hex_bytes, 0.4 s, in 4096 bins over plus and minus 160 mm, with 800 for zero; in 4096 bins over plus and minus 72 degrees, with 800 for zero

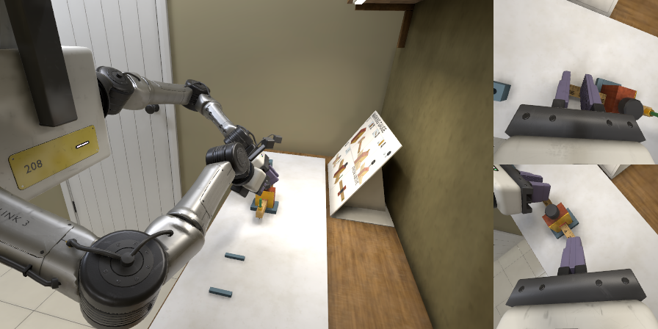R 45 376 668, 47 70 54, 75 1 -66, 0. L 100 438 845, 68 73 -8, -11 0 -99, 20. Base. Camera 526, 1 42 91, 100 -3 0

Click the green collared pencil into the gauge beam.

80578298A800800800FFF7E180182B800800800C88800800800
